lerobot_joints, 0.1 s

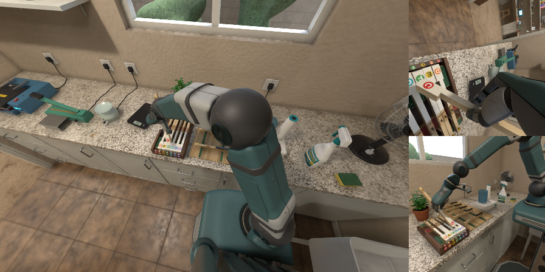R joints -55 27 100 14 -57, 432 489 197, 55 -10 -83, -13 97 -20, 1, tips 15 34 124, 16 57 126, 7 45 63. Torso joints 698. Base. Head 10 56. Camera 10 186 757, 55 10 -83, 17 -98 0
{"j1.pos": -54.6, "j2.pos": 27.2, "j3.pos": 100.1, "j4.pos": 14.2, "j5.pos": -56.8, "grip.pos": 1, "thumb_x.pos": 15.3, "thumb_y.pos": 34.4, "thumb_z.pos": 124.1, "index_x.pos": 16.3, "index_y.pos": 57.0, "index_z.pos": 126.0, "middle_x.pos": 6.5, "middle_y.pos": 44.8, "middle_z.pos": 62.9, "t1.pos": 697.7, "forward.pos": 0.0, "left.pos": 0.0, "turn_left.pos": 0.0, "pan.pos": 10.0, "tilt.pos": 56.0}

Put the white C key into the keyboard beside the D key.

{"j1.pos": -58.0, "j2.pos": 25.8, "j3.pos": 104.8, "j4.pos": 1.9, "j5.pos": -46.5, "grip.pos": 0, "thumb_x.pos": 15.9, "thumb_y.pos": 45.6, "thumb_z.pos": 121.2, "index_x.pos": 17.7, "index_y.pos": 45.6, "index_z.pos": 121.9, "middle_x.pos": 6.5, "middle_y.pos": 44.9, "middle_z.pos": 62.9, "t1.pos": 697.7, "forward.pos": 0.0, "left.pos": 0.0, "turn_left.pos": 0.0, "pan.pos": 10.0, "tilt.pos": 56.0}
